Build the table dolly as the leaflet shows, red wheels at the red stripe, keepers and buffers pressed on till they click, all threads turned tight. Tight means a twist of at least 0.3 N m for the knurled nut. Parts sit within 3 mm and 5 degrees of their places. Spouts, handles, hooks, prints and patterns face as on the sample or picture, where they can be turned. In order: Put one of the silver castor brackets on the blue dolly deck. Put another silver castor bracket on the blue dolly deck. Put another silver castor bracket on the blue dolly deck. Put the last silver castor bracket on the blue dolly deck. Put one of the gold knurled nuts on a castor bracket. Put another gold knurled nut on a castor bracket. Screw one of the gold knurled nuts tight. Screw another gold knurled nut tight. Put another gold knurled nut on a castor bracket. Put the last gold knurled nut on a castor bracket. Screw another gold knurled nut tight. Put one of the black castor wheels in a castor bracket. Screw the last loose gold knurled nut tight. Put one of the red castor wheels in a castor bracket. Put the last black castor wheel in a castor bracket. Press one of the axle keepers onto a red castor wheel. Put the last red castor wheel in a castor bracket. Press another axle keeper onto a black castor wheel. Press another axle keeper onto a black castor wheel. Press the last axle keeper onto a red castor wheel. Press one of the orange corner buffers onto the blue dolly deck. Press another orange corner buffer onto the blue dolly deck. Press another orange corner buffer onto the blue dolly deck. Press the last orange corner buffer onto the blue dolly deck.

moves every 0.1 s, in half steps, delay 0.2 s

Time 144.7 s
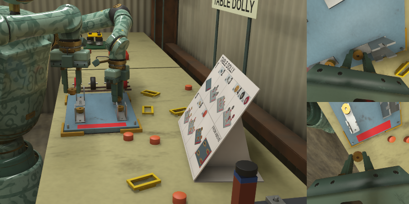C518 R438580523500600500600500499028e382530475 L466608589499600500561500579029e463536658

L498500500500614500500
L498500500500612500500
L498500500500614500500
L498500500500612500500
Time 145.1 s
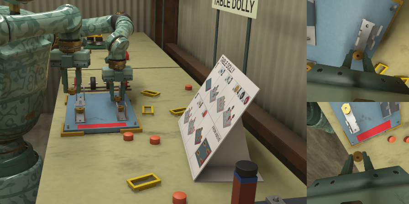C518 R438580523500600500600500499028e382530475 L466609589500600501600500505029e465544659

L500500500500612500500
L500500500500614500500
L500500500500612500500
L500500500500612500500
